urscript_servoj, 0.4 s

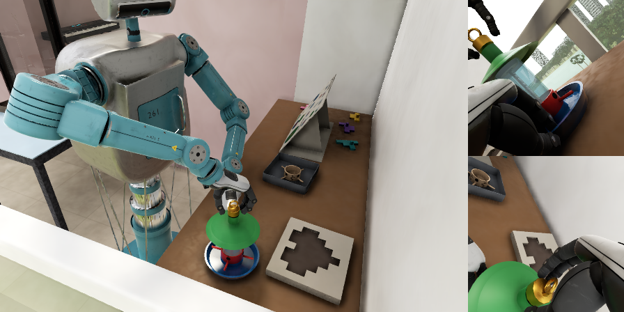R joints 122 45 -136 111 78 -25 32, 493 -177 201, -1 0 -100, 76 65 -1, 40, tips 15 19 124, 23 74 125, 7 75 126. L joints 45 15 -83 82 -8 -16 56, 452 -112 22, 28 -41 -87, -49 72 -50, 0, tips 15 -41 124, 21 -55 126, 4 -57 125. Torso joints 351. Base. Camera 767 -711 757, -38 74 -55, 88 47 3
servoj([2.1322, 0.7866, -2.3783, 1.9407, 1.3644, -0.4410, 0.5599]) # right
rq_move(148) # right
set_thumb([0.015, 0.019, 0.124]) # right
set_index([0.023, 0.074, 0.125]) # right
set_middle([0.007, 0.075, 0.126]) # right
servoj([0.7890, 0.2696, -1.4553, 1.4320, -0.1468, -0.2858, 0.9703]) # left
rq_move(255) # left
set_thumb([0.015, -0.041, 0.124]) # left
set_index([0.021, -0.055, 0.126]) # left
set_middle([0.004, -0.057, 0.125]) # left
set_torso([0.351])
set_base([0.000, 0.000, 0.0000])

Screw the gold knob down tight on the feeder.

servoj([1.9056, 0.8620, -2.0766, 1.7564, 1.9648, -0.6270, -0.4799]) # right
rq_move(147) # right
set_index([0.023, 0.073, 0.125]) # right
servoj([0.7908, 0.2715, -1.4570, 1.4374, -0.1453, -0.2894, 0.9700]) # left
rq_move(254) # left
set_thumb([0.017, -0.062, 0.115]) # left
set_index([0.020, -0.040, 0.119]) # left
set_middle([0.004, -0.049, 0.122]) # left
set_base([0.000, 0.000, -0.0003])
